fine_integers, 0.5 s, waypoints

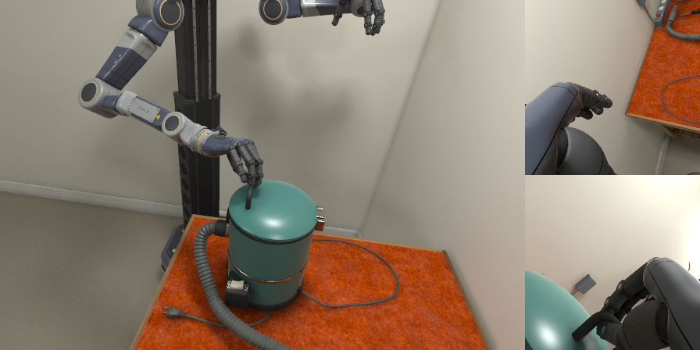R 591 -234 315, 78 7 -62, 56 38 74, 1, tips 16 36 125, 21 48 123, 4 54 125, -13 53 122, -28 51 110. L 468 153 597, 0 0 -100, -100 0 0, 96, tips 15 12 123, 21 -106 124, 4 -106 125, -13 -107 122, -28 -104 102. Camera 1046 -610 730, -63 54 -56, 61 79 8
59082,-23408,31452,12722,19683,7001,63,1585,3570,12491,2085,4824,12318,398,5442,12541,-1326,5304,12152,-2776,5104,10967,46781,15337,59714,22209,-22195,-39,9600,1507,1198,12309,2108,-10567,12423,400,-10621,12530,-1252,-10688,12155,-2813,-10438,10221

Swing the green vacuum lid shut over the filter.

58881,-23648,30651,12788,19549,7321,0,1204,4925,12051,2019,4720,12239,421,4922,12281,-1172,4968,11999,-2770,5101,10967,46754,15359,59711,22210,-22192,-32,9600,1507,1197,12309,2108,-10567,12423,400,-10621,12529,-1252,-10688,12155,-2813,-10438,10221
